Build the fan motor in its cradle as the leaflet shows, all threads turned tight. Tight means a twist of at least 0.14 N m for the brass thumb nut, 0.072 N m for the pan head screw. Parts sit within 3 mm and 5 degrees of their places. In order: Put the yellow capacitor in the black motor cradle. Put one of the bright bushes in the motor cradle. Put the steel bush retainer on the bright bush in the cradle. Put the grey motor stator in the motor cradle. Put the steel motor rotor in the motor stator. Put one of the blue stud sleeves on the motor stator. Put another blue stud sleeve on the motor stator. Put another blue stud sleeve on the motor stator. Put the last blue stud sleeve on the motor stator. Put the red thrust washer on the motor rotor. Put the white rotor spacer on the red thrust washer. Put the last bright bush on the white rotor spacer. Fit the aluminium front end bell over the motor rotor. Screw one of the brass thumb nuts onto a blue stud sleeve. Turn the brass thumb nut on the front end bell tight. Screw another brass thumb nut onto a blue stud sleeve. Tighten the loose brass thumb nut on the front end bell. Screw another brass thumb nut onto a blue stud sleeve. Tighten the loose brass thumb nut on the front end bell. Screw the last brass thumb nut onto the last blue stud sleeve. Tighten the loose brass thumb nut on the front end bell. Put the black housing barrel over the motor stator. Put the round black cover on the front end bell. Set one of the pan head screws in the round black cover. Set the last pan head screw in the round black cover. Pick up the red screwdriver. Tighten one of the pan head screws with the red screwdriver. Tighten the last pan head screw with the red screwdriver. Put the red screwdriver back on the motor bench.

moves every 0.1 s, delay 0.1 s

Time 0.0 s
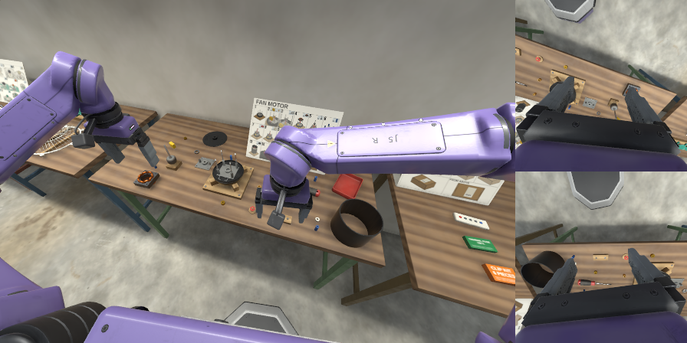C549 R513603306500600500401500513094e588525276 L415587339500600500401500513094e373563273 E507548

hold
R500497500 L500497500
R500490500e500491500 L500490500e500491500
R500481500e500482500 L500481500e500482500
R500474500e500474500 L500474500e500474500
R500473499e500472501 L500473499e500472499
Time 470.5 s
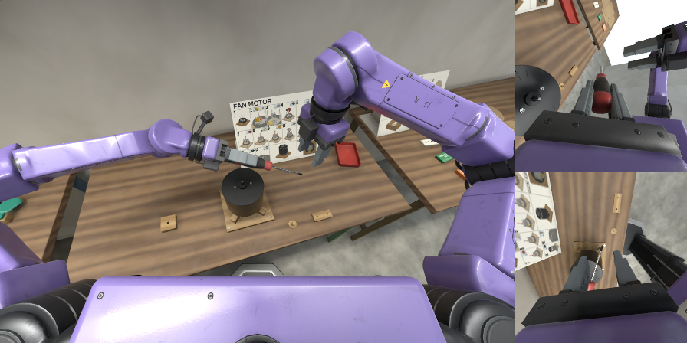C558 R530589321500600500544500410046e605561294 L497596321593536499532415457029e376561277 E500557

R448500499500533500500 L506513500468493477500e500557494
R456502498500528500500 L504516500475495482500e503549494
R470509498500519501500 L503514500484497488500
R484518499501511501500
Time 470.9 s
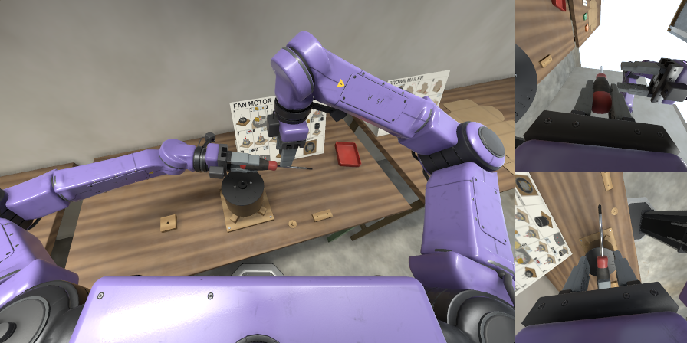C558 R514589321501600499509499400046e591563303 L500599321599511499511401492029e376579276 E500557

R494528499 L502504499
R499533500
R500533500
R500529500500500500500
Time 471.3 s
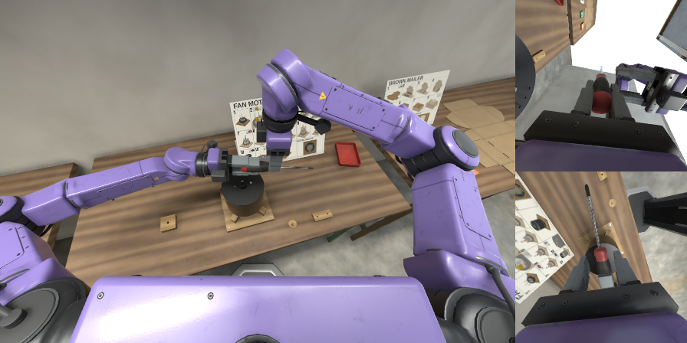C558 R509596321500600500499500400046e587569305 L500601321600506500506400500029e376583275 E500557

R500520499
hold
hold
hold
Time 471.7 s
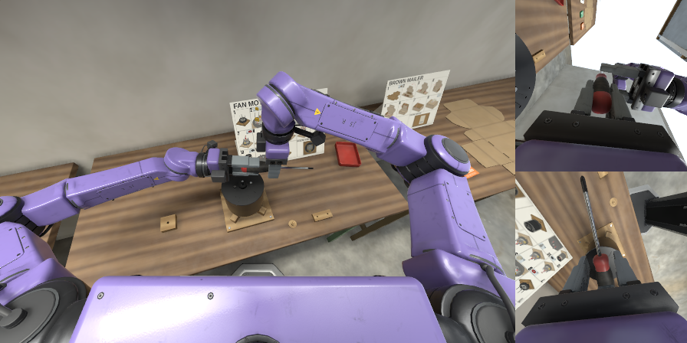C558 R509603321500600500499500400046e588574304 L500601321600505500505400500029e376583275 E500557

hold
R500500500500500500460
R500500500500500500460
R500500500500500500460
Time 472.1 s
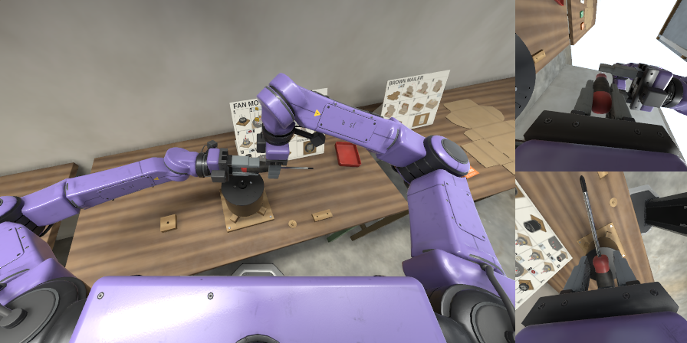C558 R510604321500600500499500400029e588574304 L500601321600506500506400500029e376583275 E500557

R500500500500500500490
R500500500500500500490
R500500500500500500490
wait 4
L500499500499500500520
hold
hold
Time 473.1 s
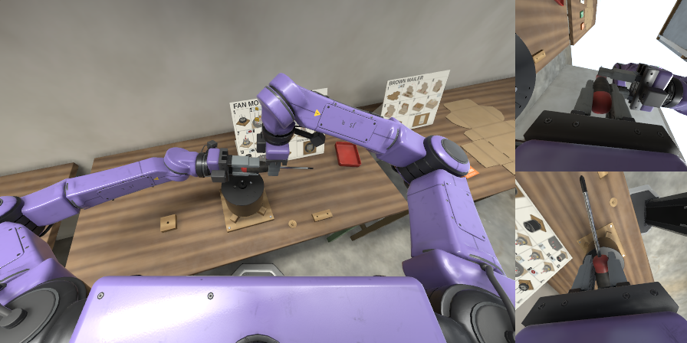C558 R509604321500600500499500400027e588574304 L500601321600506500506400500030e376583275 E500557

hold
L494500500
L483499499500501500500e493500487
L469498499e488500477
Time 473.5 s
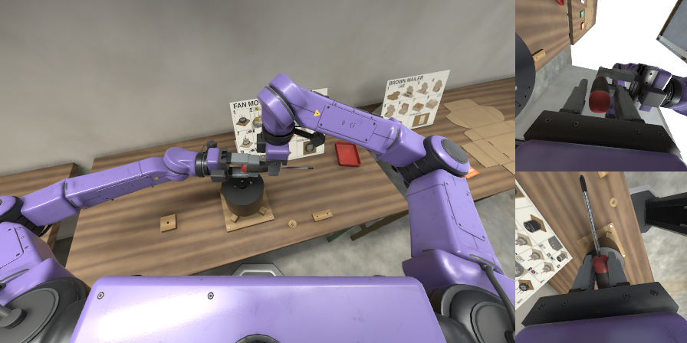C558 R509604321500600500499500400027e588574304 L499601321600506500506400501049e376583275 E500557

L458498499e484498469
L454498500e484494468
L456498500
R504504503500493500500 L459499500501501505500
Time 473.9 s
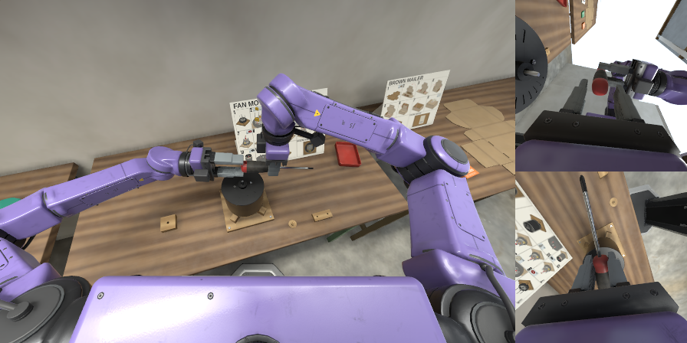C558 R510604321500600500499500400027e588574304 L487600321600506499506400501049e372583267 E500557

R512513508500480500500 L459500501501501515500
R522523513500465500500 L455500501502501526500
R530532518500452500500 L449501502502501535500
R535537521500444500500 L443502502503501540500
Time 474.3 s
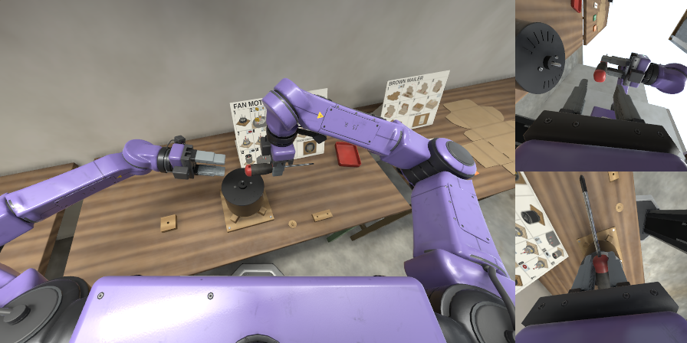C558 R513608323500600500521500402027e591574303 L474600321598521498521402499049e368577259 E500557

R537540522500439500500 L439502503502501544500
R538540523501437500500 L435502504502501545500
R538541523501436500500 L433501504502500546500
R538541524501436500500e523505483 L432500504502501545500
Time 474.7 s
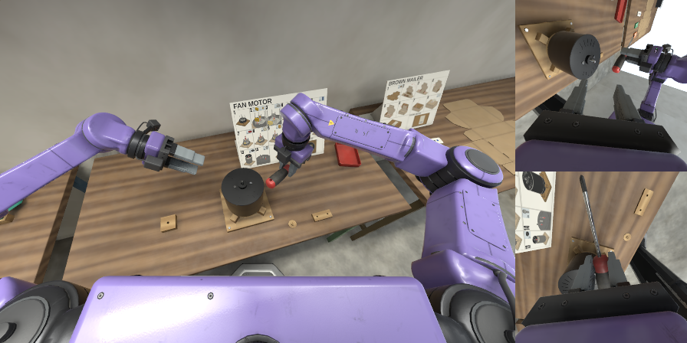C558 R524620330500600500575500433027e600575298 L456601322579561498561421495049e366570253 E500557

R538541523500436500500 L432498503502501545500
R538541523500436500500 L432496503502502545500
R538541523500436500500 L431495503501502546500
R538541523500436500500 L434494503501502544500
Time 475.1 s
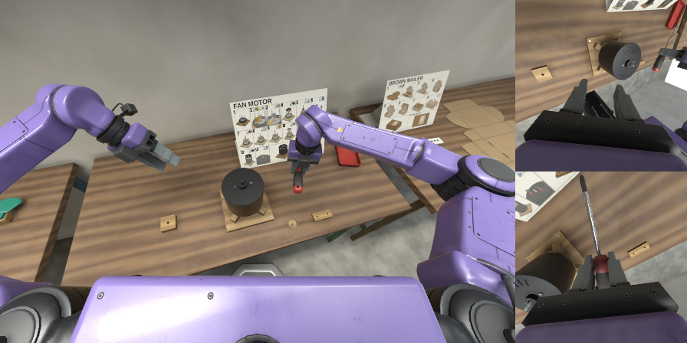C558 R535633337500600500600500494027e606576294 L435601322543590499590457493049e366567254 E500557

R539541523500436500500 L440493503500502540500
R538541523500436500500 L454493502500501531500
R539541523500436501500 L471495501
R538541523500436501500e504508495
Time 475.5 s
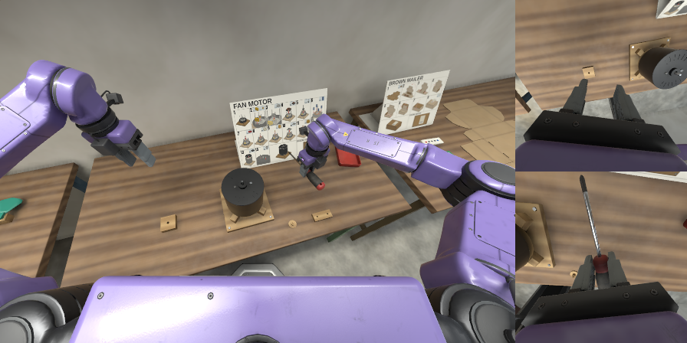C558 R547646344500600500582500558027e609576291 L418599323506600500599494491049e367565257 E500557

R538541523500436501500
R537542522501438500500
R534544521501442500500
R528544517501453500500
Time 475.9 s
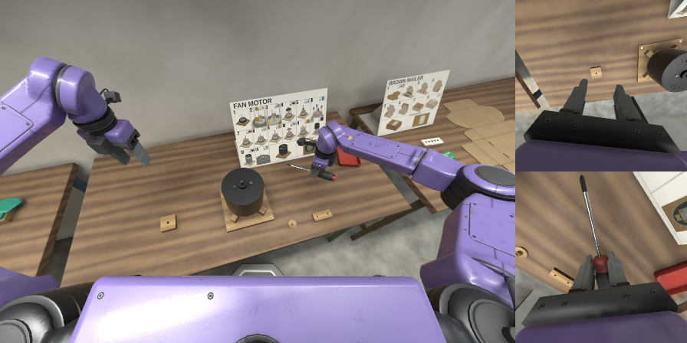C558 R558658352500600500528500596027e610578290 L415599323500600499600500491049e367564258 E500557

R519542512500467500500
R511536506500481500500
R505527502
R502518500
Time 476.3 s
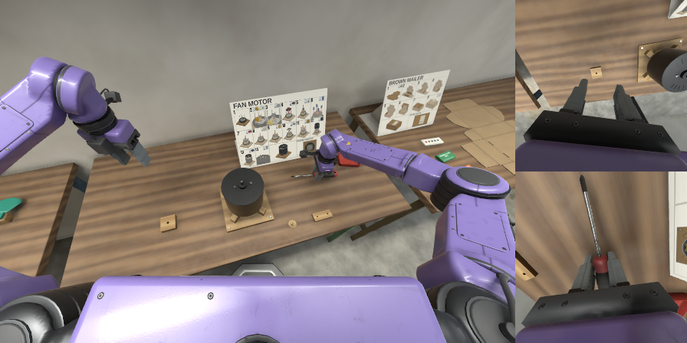C558 R564671355500600500493500600027e607582291 L415599323500600499600500491049e367564258 E500557

R501512500
R500508500
R500506500
hold
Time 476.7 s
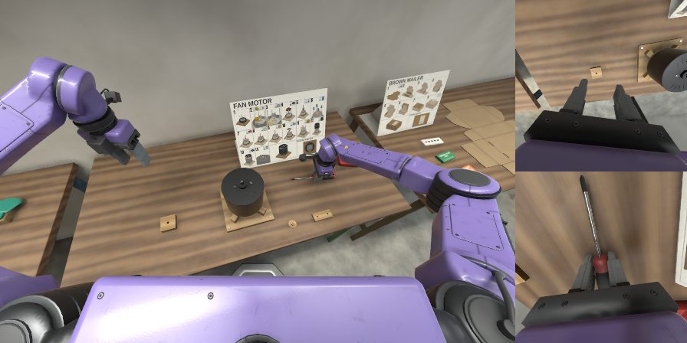C558 R565675356500600500492500600027e606584292 L416599323500600499600500491049e367564258 E500557

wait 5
L501501501
hold
hold
hold
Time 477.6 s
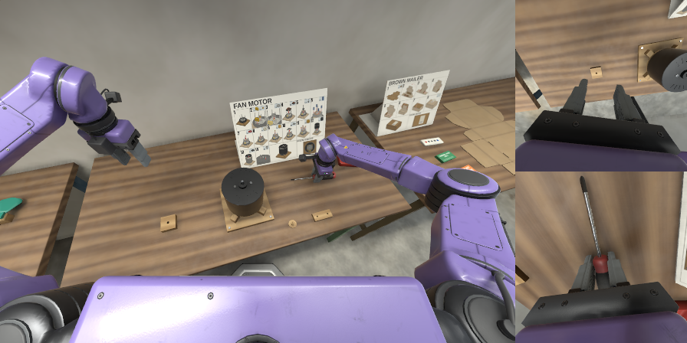C558 R565675356500600500492500600027e606585292 L416599323500600499600500491049e367564258 E500557

L500500501
hold
hold
R500502500500500500516
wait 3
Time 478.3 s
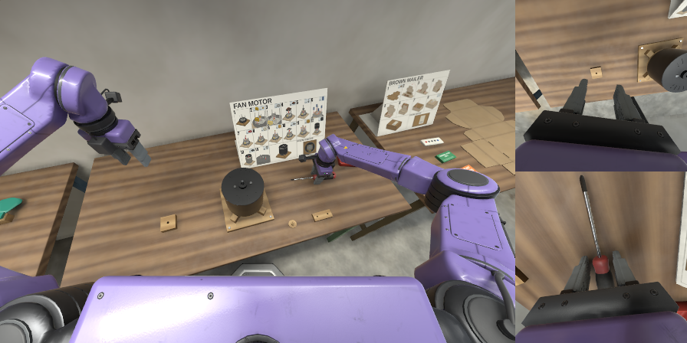C558 R565676356500600500492500600043e606585292 L416599323500600499600500491049e367564258 E500557

R500492499
R500479500
R500461500
R500445500e514477492
